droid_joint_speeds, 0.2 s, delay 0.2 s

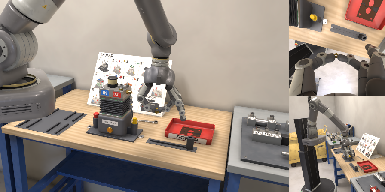R joints 34 36 41 116 -49 48 49, 539 3 947, 0 0 -100, 86 -52 0, 5, tips 0 -17 158, 30 95 176, 0 12 160, -30 95 176. Torso joints 821. Base. Camera 46 -879 1354, 42 85 -33, 90 -43 4

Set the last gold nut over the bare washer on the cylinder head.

[0.15, -0.18, 0.45, 0.17, -0.03, 0.18, -0.96, 1.00, 0.000, 0.000, 0.000, 0.000, 0.000, 0.000, 0.000, 0.000, 0.000, 0.000, 0.000, 0.000, -0.001, 0.000, 0.000, 0.00]
